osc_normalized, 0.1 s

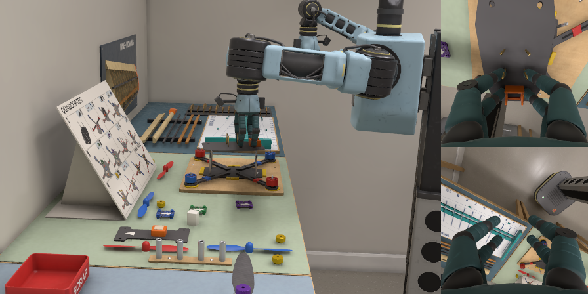R 326 -424 254, 0 0 -100, -70 71 0, 42, tips 19 -29 131, 19 29 131, -19 29 131, -19 -29 131. L 409 30 118, -1 2 -100, 42 -91 -2, 26, tips 18 21 130, 19 -21 131, -19 -21 131, -19 21 131. Base. Camera 9 1534 509, 29 -92 -26, -95 -31 2

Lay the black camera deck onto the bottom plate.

[0.000, 0.000, 0.000, 0.000, 0.000, 0.000, 0.25, 0.000, 0.000, 0.000, 0.000, 0.000, 0.000, 0.000, 0.000, 0.000, 0.000, 0.000, 0.000, 0.006, -0.023, -0.038, 0.001, 0.002, -0.027, 0.81, 0.000, 0.000, 0.000, 0.000, 0.000, 0.000, 0.000, 0.000, 0.000, 0.000, 0.000, 0.000, 0.000, 0.000, 0.000]
